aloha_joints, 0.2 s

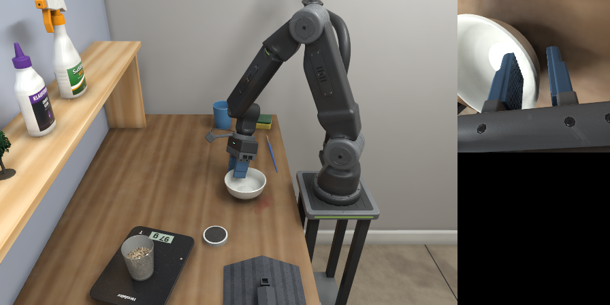R joints 28 19 131 41 40 -84, 272 -96 41, 18 39 -91, 40 -87 -29, 28. Camera 296 791 698, 0 -83 -55, -100 0 0
[0.482, 0.327, 2.280, 0.724, 0.697, -1.470, 0.30]

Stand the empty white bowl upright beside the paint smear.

[0.483, 0.322, 2.279, 0.719, 0.701, -1.465, 0.30]
